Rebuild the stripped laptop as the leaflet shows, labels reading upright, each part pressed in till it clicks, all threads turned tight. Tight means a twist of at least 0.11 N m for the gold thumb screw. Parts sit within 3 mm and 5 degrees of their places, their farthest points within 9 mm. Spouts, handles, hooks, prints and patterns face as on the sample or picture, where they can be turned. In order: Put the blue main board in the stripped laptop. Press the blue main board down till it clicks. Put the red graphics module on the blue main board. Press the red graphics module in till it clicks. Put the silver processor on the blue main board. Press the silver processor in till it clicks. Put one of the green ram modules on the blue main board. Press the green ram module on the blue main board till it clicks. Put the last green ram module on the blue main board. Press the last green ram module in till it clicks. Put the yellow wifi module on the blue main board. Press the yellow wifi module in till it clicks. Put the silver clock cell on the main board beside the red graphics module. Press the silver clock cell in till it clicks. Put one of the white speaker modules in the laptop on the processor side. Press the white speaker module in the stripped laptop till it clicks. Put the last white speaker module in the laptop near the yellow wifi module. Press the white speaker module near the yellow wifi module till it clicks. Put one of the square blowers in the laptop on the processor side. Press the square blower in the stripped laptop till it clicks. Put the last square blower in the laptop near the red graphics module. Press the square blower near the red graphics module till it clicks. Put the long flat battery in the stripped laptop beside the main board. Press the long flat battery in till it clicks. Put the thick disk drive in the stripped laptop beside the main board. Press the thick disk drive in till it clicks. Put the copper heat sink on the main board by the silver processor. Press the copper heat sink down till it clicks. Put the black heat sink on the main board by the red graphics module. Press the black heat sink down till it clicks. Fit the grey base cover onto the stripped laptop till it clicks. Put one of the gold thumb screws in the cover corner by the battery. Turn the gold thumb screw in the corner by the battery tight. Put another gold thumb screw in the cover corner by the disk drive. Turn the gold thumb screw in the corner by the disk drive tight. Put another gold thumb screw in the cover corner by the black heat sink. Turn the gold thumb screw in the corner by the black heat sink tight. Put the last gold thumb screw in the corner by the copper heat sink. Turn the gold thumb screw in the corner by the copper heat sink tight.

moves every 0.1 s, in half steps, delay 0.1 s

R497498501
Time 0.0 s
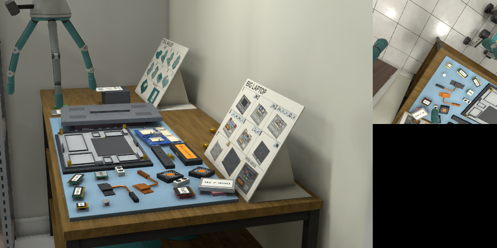C515 R434554512500600500468500595175t500404700i583548700m417548700e348485479

hold
R500498504501502498500
R505498510501504498500
R511500515501508496500
R519502523502510494500
R525504529505514493500
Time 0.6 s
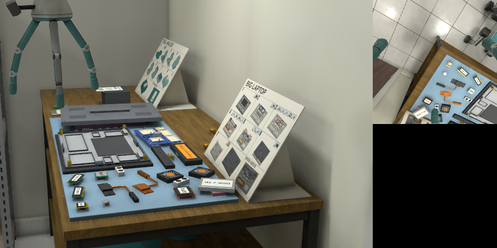C515 R435554513501600501470500595175t500404700i583548700m417548700e349485480

R531504536506516491500
R538504541508520490500
R541506548511522489500
R547508555513526488500
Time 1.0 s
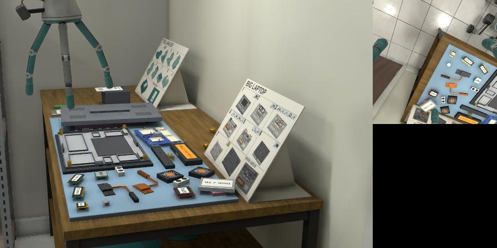C515 R442555518506600503480498598175t500404700i583548700m417548700e352486480

R551508563514530486500
R556506571516532487500
R557504580520534488500
R560504588524536488500
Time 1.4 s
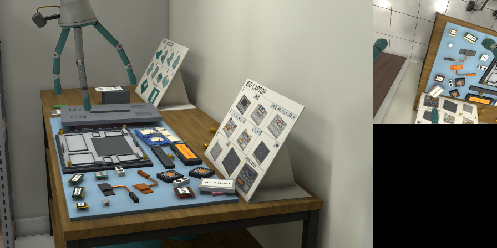C515 R452557530515598510497490599175t500404700i583548700m417548700e359488482

R561504595526538489500
R560502603530540488500
R559498611535540492500
R558496621539542494500
